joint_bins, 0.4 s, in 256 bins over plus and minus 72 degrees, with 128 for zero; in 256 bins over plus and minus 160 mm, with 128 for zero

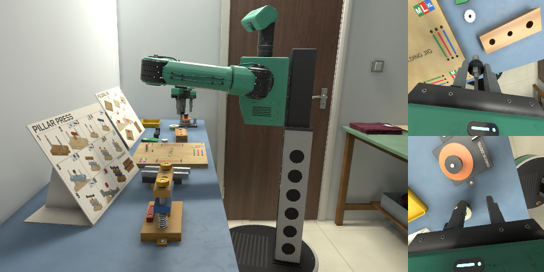R joints 86 64 -87 112 -91 90 141, 526 -338 119, -1 1 -100, -100 4 1, 40. L joints 96 24 -91 116 96 -88 76, 456 18 170, 0 -1 -100, -28 -96 1, 29. Torso joints 624. Base. Camera 6 1505 431, 21 -95 -24, -98 -22 2

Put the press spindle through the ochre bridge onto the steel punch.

128 128 128 128 128 128 128 93 133 151 132 144 136 123 151 1 128 128 128 128
